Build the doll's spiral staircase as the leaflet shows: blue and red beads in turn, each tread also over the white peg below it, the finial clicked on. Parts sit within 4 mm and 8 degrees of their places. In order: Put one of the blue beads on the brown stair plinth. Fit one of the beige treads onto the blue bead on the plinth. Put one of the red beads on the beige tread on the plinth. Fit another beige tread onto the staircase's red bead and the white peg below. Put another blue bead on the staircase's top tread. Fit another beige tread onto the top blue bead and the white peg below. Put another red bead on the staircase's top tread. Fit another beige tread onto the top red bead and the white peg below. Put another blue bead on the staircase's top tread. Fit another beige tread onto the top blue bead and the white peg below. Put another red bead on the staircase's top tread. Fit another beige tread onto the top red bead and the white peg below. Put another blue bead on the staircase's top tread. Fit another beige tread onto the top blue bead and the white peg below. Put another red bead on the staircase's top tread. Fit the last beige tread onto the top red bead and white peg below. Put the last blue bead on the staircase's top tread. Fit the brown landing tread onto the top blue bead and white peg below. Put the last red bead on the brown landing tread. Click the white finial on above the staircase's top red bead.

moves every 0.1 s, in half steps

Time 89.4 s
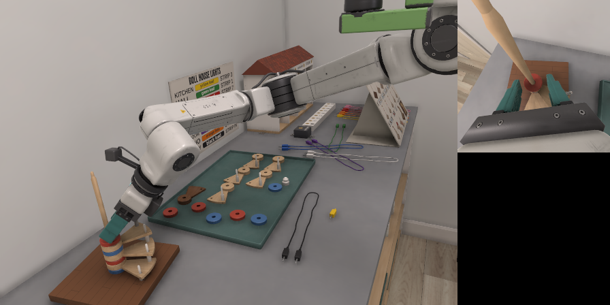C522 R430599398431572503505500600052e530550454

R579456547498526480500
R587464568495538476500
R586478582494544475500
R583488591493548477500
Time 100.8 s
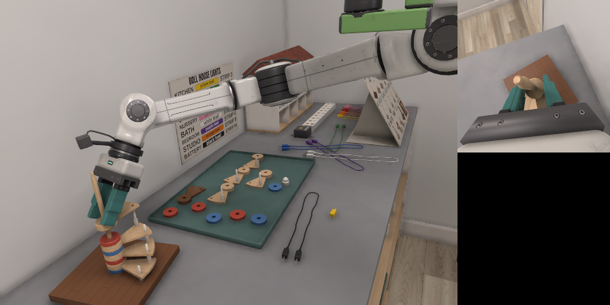C522 R427591395462580453422499562038e526542453

R500500500500502500500
R500502500
R502506501
R502510501
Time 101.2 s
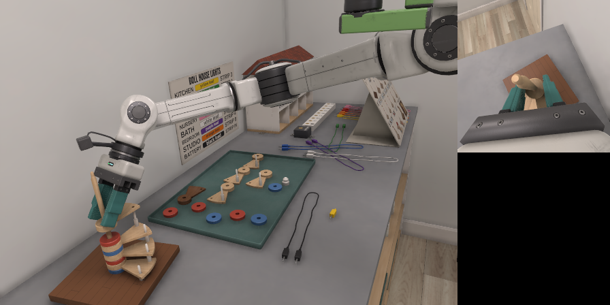C522 R427592395462580453422499563038e527543453

R501510503
R502510501
R502510501
R500510500
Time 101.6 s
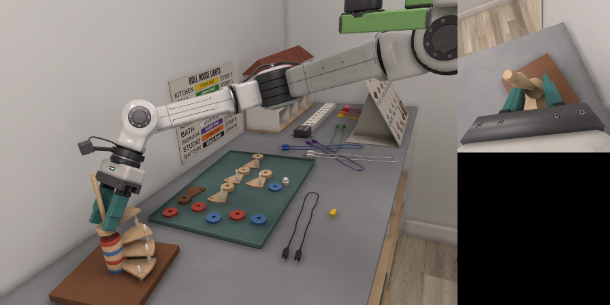C522 R427594395462580453422499563038e527544453

R500510500
R500510500
R500510500500502500500
R500510500
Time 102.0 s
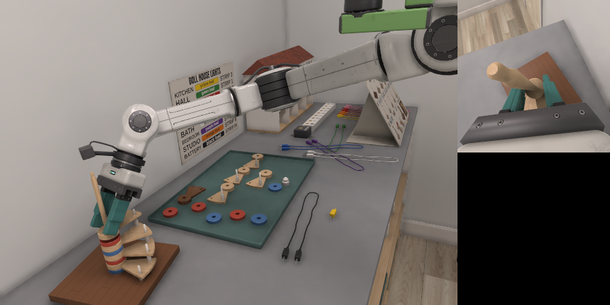C522 R427597395461580453423500564038e527545452

R500510500
R500508500500500500514
hold
hold
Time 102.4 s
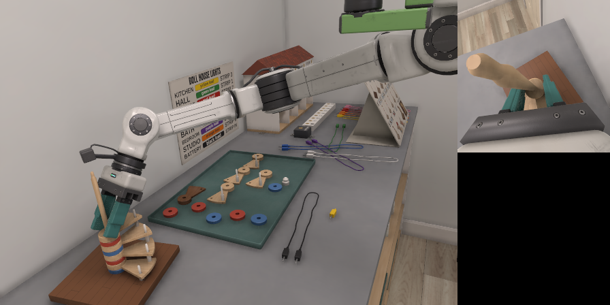C522 R427599395461580453423500564043e527546452

hold
hold
hold
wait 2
R511480509
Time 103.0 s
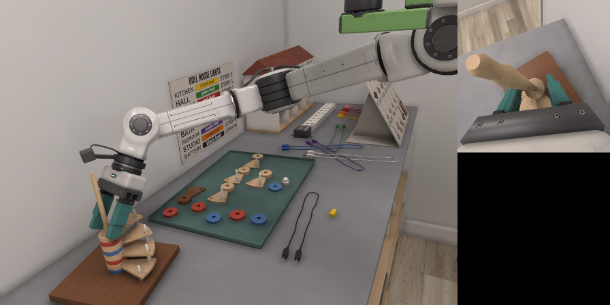C522 R427599395461580453423500564052e527546452

R524460519500502500500
R541438525500504500500
R559426519500506500500
R580428510500514500500
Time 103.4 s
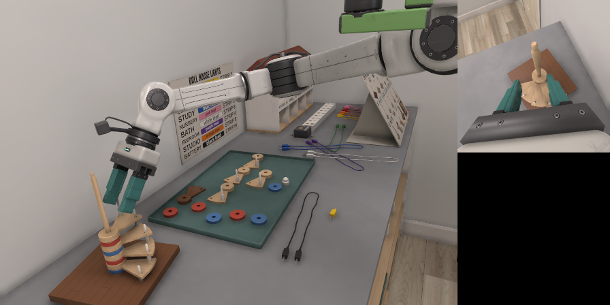C522 R435587400460580455425499566052e534539461

R597444502499520497500
R609464505499526497500e580464562
R614482512498530499500e587472557
R615500526500532500500e594484549
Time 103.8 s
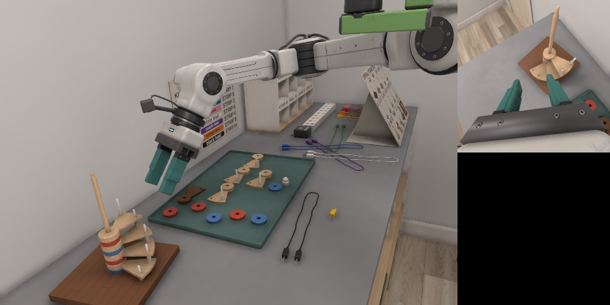C522 R461578402451579464441500581052e550531475

R609512539501532498500
R603522554499532497500
R597528567498532499500
R589532577500530500500
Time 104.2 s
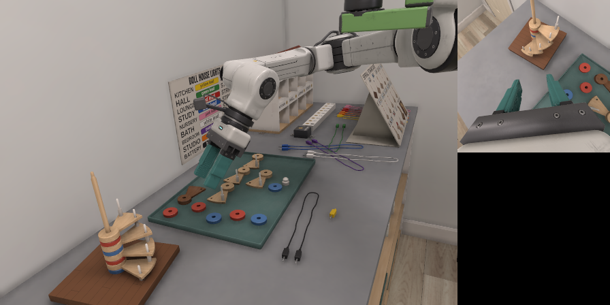C522 R483583415444579477462500592052e574532483

R582532581500528500500
R577534586501526498500
R574536591501524498500
R567538594500524500500
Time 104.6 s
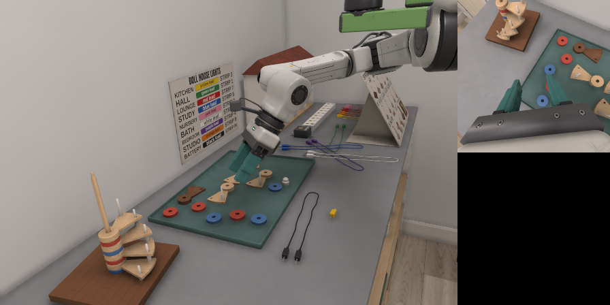C522 R497590431441580487478500598052e601535483

R564536596498522499500
R560536599499520497500
R558538602501520498500e586490477
R555540603500520500500e575490475
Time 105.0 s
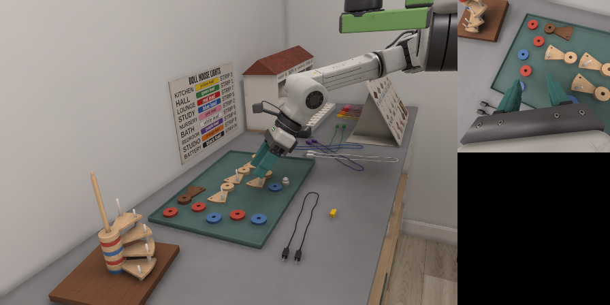C522 R512599455440580497496500600052e623535479

R551538602500520500500
R544536594500516500500
R536534580500512500500
R525528559500510500500
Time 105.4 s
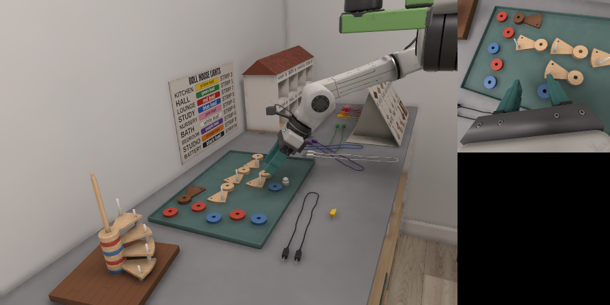C522 R521607474440580504507501600052e634534474

R515522537
R506512517
hold
hold
hold
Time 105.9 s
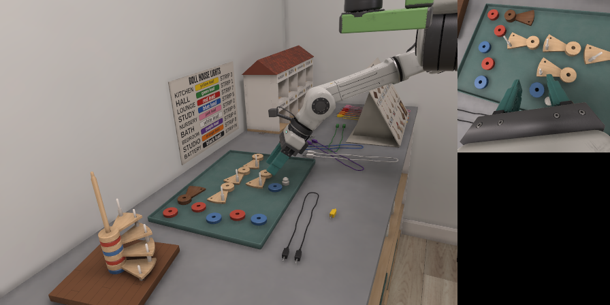C522 R522609477440580505508501600052e635535473

hold
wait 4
R501518498
R503538499
R501554498
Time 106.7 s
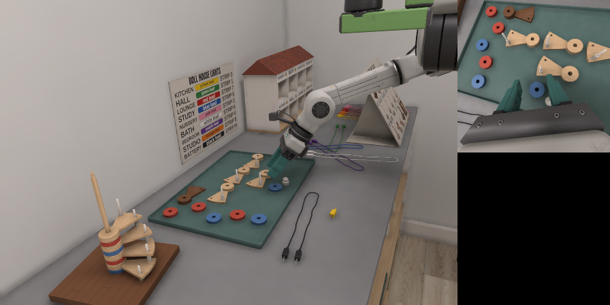C522 R522612477440580504508501600052e635538473

R500558500
R501550498
R502534501
R502518501
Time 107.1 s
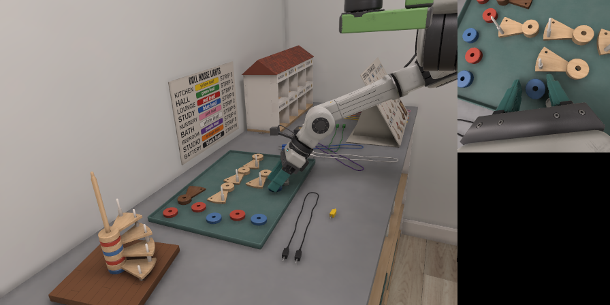C522 R522623477440580504508501600052e634544471

hold
hold
R500498500500502500479
hold
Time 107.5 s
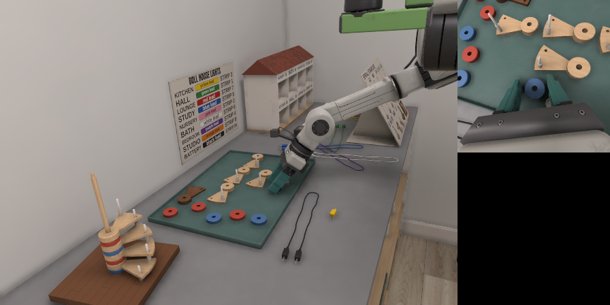C522 R522624477440580505509500600052e633545471

hold
hold
hold
hold
hold
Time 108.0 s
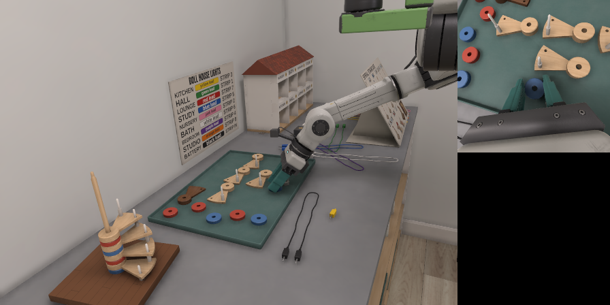C522 R522624477440580505509501600038e633545471

R500498500501500498492
hold
hold
hold
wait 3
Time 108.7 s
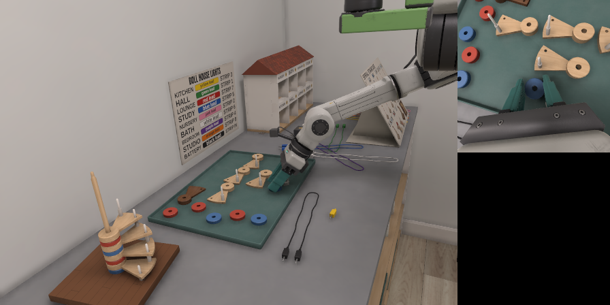C522 R522624477440580505509500600038e633545471

R500476500
R498448496
R488418488
R476402478500498500500
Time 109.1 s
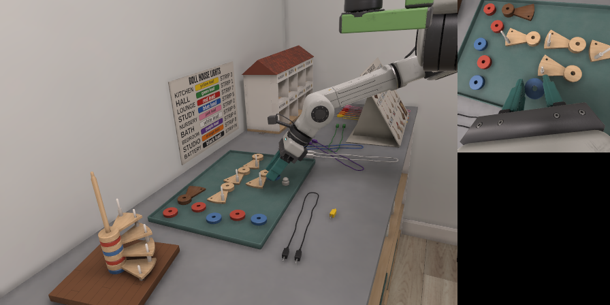C522 R520611476440580505509500600038e634539473

R454400463
R437408449
R426418437
R421426434
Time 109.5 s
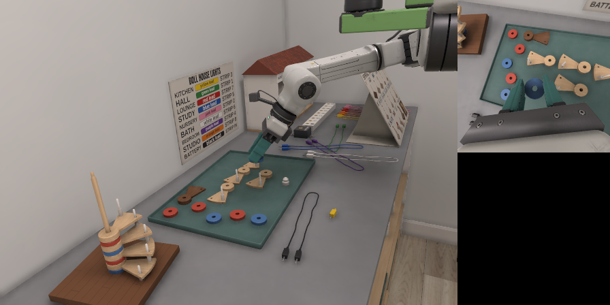C522 R509594466440580505508500600038e623531479

R417432432502498501500
R416436429
R415440428499498502500e384474519
R413444427499498502500e377472511
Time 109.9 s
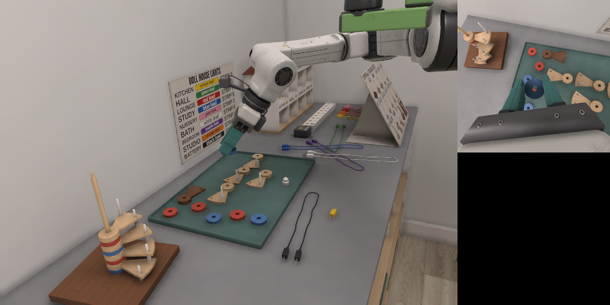C522 R488578449440580504507500600038e600527485

R413446427e373472501
R411450426e371470493
R410452425500498500500e370474480
R408456424e375474475
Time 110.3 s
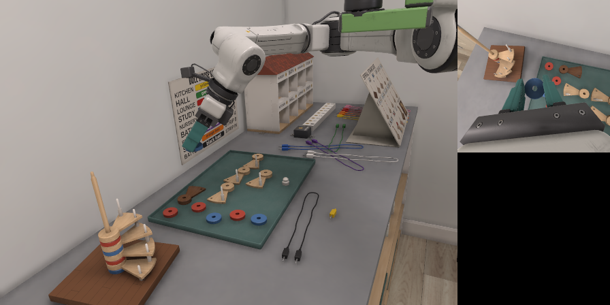C522 R469568433440580503506500600038e572521483

R408458424
R409462422502498501500
R407464421
R407474421
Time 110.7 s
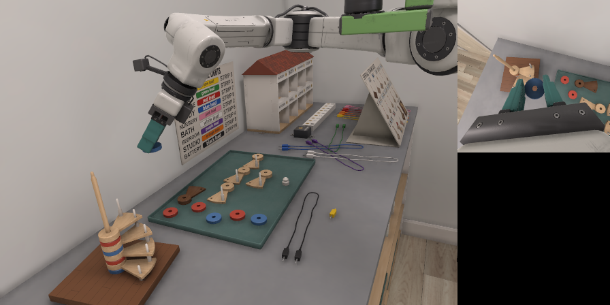C522 R449560416440580503505500600038e546515474

R406480423499498502500
R410486425
R424496436
R440504448
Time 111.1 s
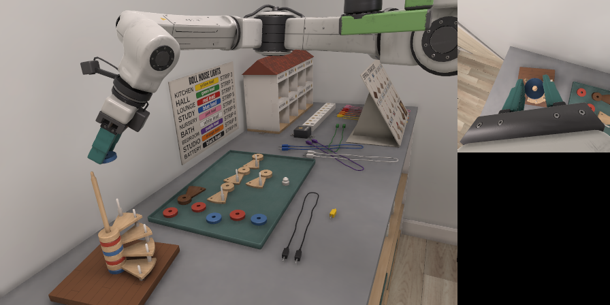C522 R431558401440580502504500600038e527513459

R459508466
R475510480
R488504493
R497500498
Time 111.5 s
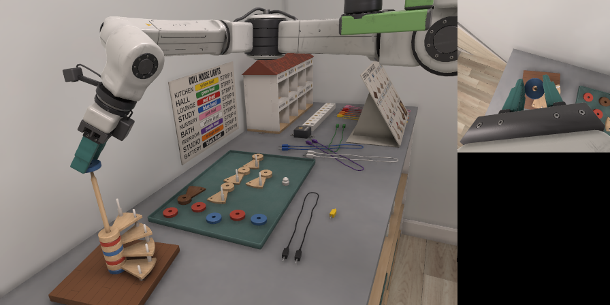C522 R426560397440580502504500600038e521515453

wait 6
R502500501
hold
hold
hold
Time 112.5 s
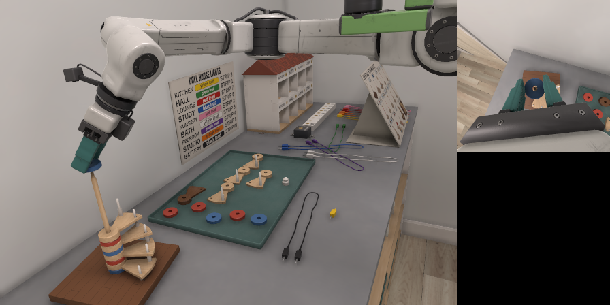C522 R426560398440580502504500600038e522515453

R500510500
R500522500
R500530500
R502534501
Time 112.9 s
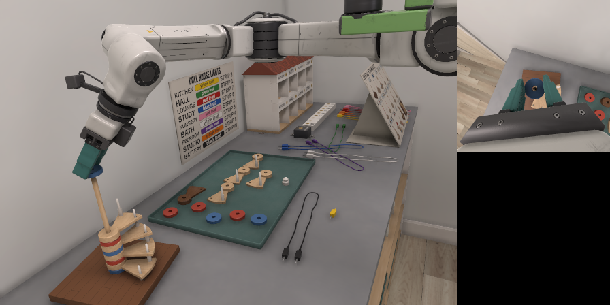C522 R426564398440580502504500600038e521517453

R502550501
R500564500
R500578500
R500586500
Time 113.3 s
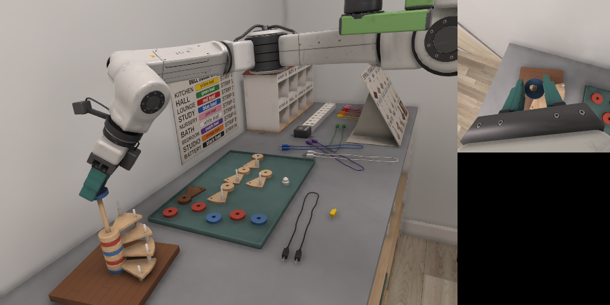C522 R426577398440580502504500600038e522524453

R502586501
R502578501
R502560501
R500540500500500500514
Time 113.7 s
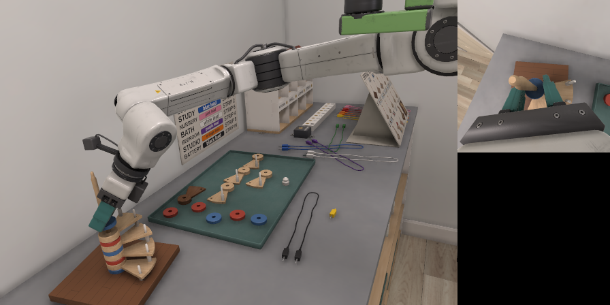C522 R426593397440580502504500600038e522533451

R500520500
hold
hold
hold
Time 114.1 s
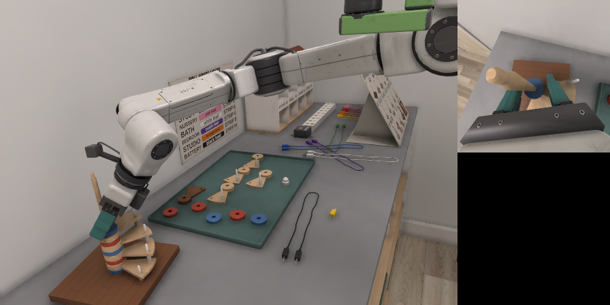C522 R426597398440580503504500600052e522535451

hold
hold
hold
R515480502
R535460507500504500500
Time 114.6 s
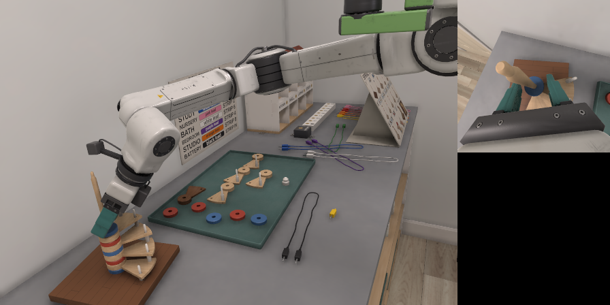C522 R428594398440580503505500600052e522534452

R558448532500516500500
R575450558500530500500
R583462584500542500500
R581476602500552500500
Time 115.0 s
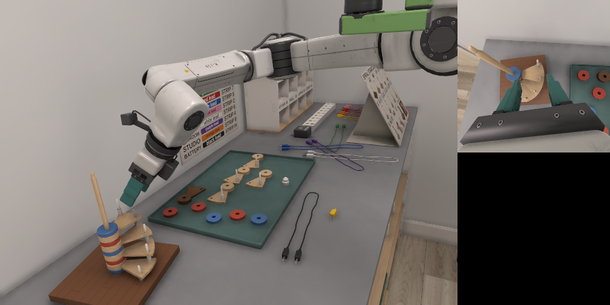C522 R444585412442580517528501596052e531528462

R578490612501556498500e552486542
R574498614501556498500e550490537
R571504615501556498500e553498536
R571508615500558500500e552504531
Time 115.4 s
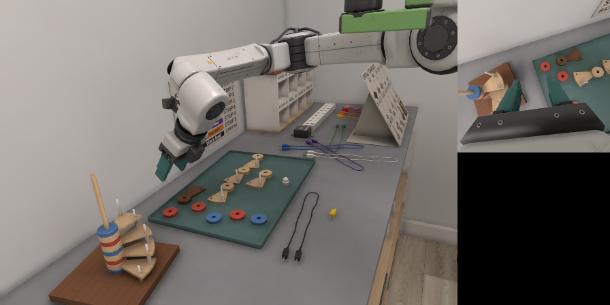C522 R460584436454580539564500577052e543527471

R569510615500558500500
R569512615501556498500
R568516617501556498500
R569518615501556498500
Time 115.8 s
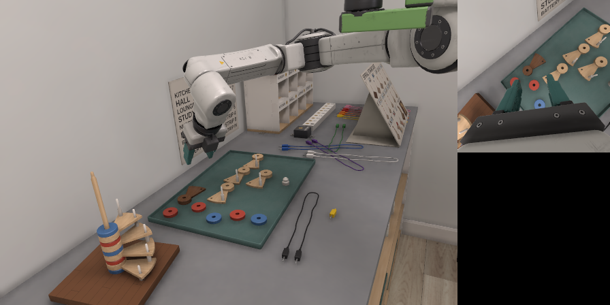C522 R474587461473580554590500544052e555529477

R569518615500556500500
R567518614500556500500
R567520614501556498500e537500513
R565522613501554498500e532488512
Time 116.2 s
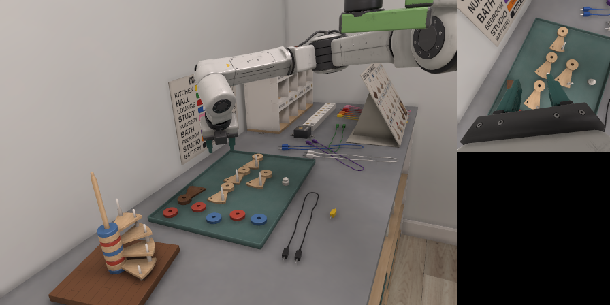C522 R489592485498580560600500504052e565531480

R563522612500552500500e527492509
R563524612500552500500
R563526610500552500500
R561526609500550500500
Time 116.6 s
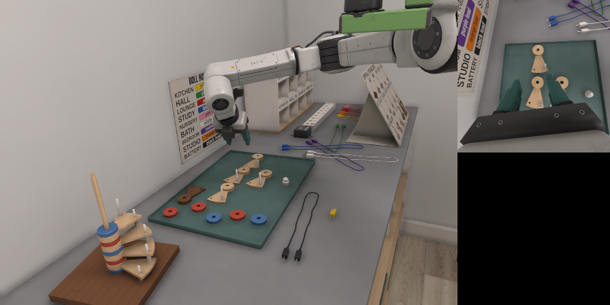C522 R502597509521580556594500465052e570531482

R559528608500548500500
R559530605502548501500
R555532596502542501500
R547532582500534500500
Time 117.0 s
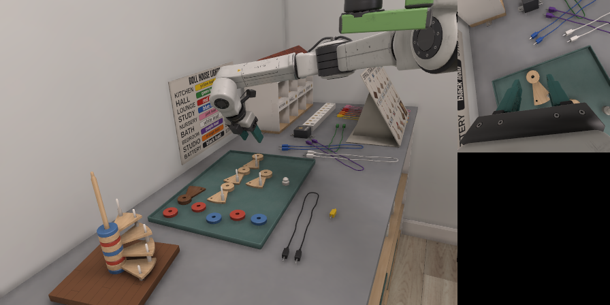C522 R515604531538580546577500436052e570535481

R531532558500524500500
R518526536503514499500
R507514516503506499500
hold
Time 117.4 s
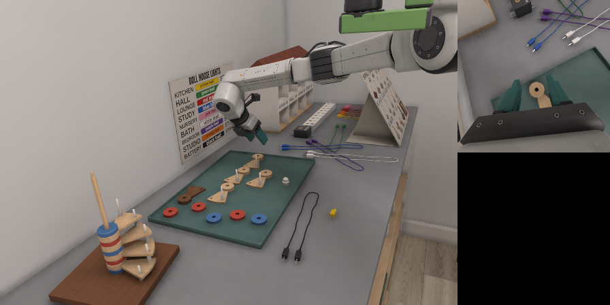C522 R519609538543580542570500428052e565538479

hold
hold
hold
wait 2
R498516499500498500500
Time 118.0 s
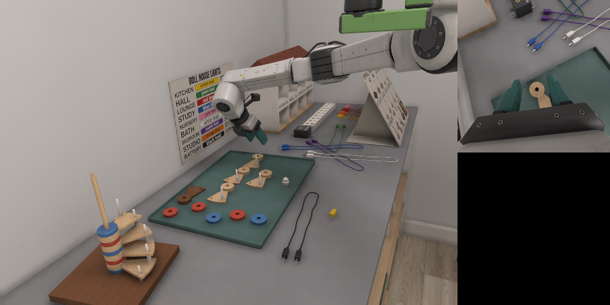C522 R518609538543580543570500429052e565538479

R498536499
R498550499
R500552500
R500544500
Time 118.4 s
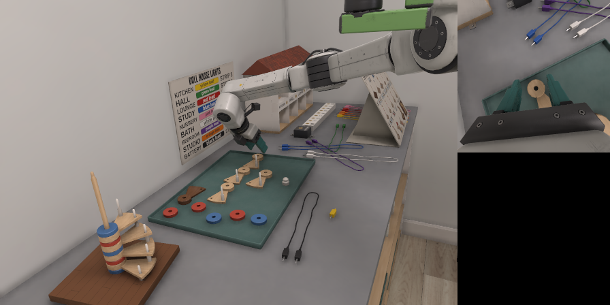C522 R518618538543580543571500429052e562542477

R500530500
R500514500
R500504500
hold
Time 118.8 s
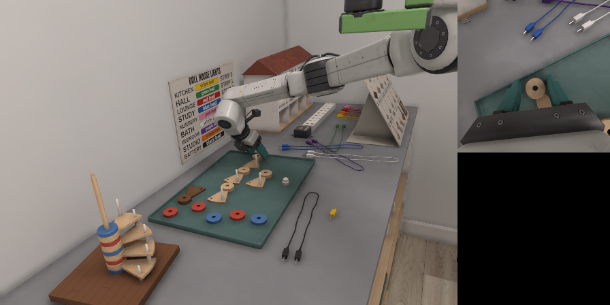C522 R518623538543580543571500429052e560544475

R501500498500498500479
hold
R502498501
hold
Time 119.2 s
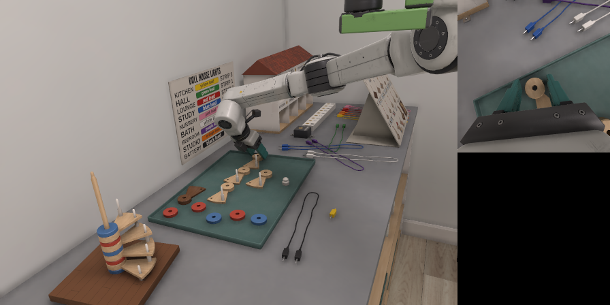C522 R518623538542580543571500430052e561545476

R500498500
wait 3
R500500500500500500492
hold
hold
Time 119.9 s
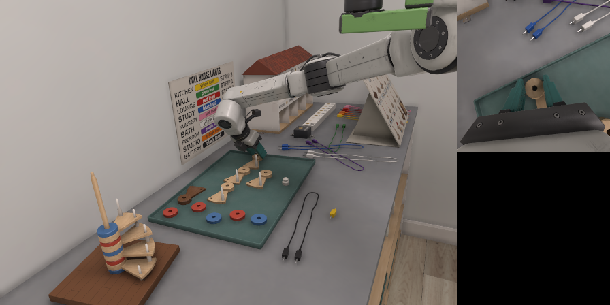C522 R518623538542580543571500430038e561544476

R500474500
R498446499499498502500
R489418487499486502500
R476408470500472500500
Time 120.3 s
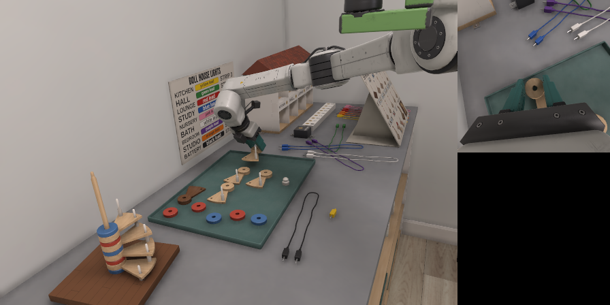C522 R517612537540580545574500433038e566539479

R468416453500458500500
R462434442498450499500
R458448438499446497500e539474512
R454454437500444500500e532476510
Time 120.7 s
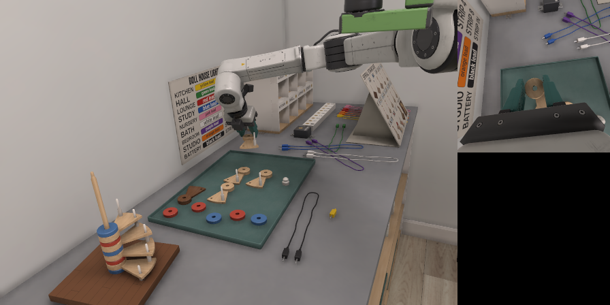C522 R510598527525580555591500458038e576531483

R454458437500444500500
R455460436500446500500
R453462435498446499500
R455466436498444499500
